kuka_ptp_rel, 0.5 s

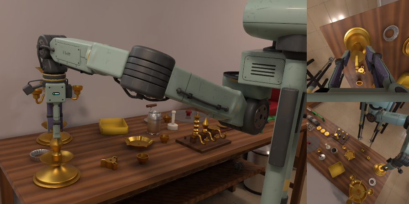R joints -74 110 89 89 70 92 -69, 710 250 159, 0 0 -100, 81 -59 0, 44. Torso joints 598. Base. Camera 42 813 467, 49 -84 -24, -85 -52 6

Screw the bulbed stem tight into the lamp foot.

PTP_REL {A1 -0.04, A2 0.26, A3 0.14, A4 0.21, A5 0.00, A6 -0.11, A7 -59.72}
